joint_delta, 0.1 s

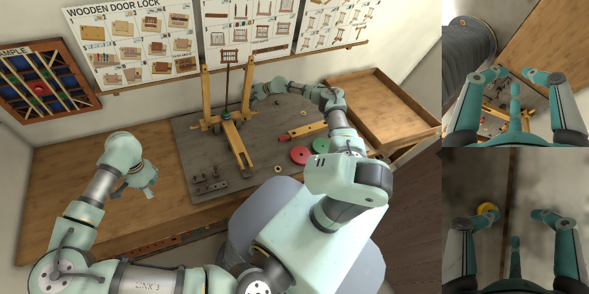R joints 73 60 -93 60 114 -32 39, 670 -521 882, 69 11 -72, 58 -68 45, 61, tips 0 -38 147, 33 19 147, -33 19 147. L joints 109 46 -97 106 141 -113 -38, 474 232 1074, 0 0 -100, 71 71 0, 27, tips 0 22 146, 19 -11 146, -19 -11 146. Torso joints 382. Base. Camera 85 274 1780, 40 -40 -83, -69 -72 2

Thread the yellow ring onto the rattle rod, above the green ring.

R490493505489504507490501t500500500i500500500m499501500 L500500500500500500500501t500500500i500500500m501500500 B500500500
